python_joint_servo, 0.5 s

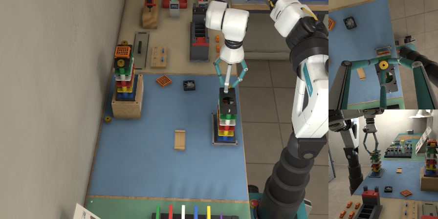R joints 111 65 -97 141 -77 90 118, 270 -188 196, 0 0 -100, -74 67 0, 31, tips 0 -23 199, 19 11 199, -19 11 199. Torso joints 383. Base. Camera 435 868 1283, 5 -65 -76, -100 -4 -2
arm.servo_j([1.934, 1.129, -1.697, 2.452, -1.344, 1.577, 2.051])
arm.gripper.move(0.031)
arm.move_thumb(0.000, -0.023, 0.199)
arm.move_index(0.019, 0.011, 0.199)
arm.move_middle(-0.019, 0.011, 0.199)
torso.move(0.383)
base.move(0.000, 0.000, 0.000)

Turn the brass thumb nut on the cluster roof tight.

arm.servo_j([1.882, 1.130, -1.640, 2.460, -1.351, 1.600, 1.118])
arm.gripper.move(0.024)
arm.move_thumb(0.000, -0.018, 0.200)
arm.move_index(0.016, 0.009, 0.199)
arm.move_middle(-0.015, 0.009, 0.199)
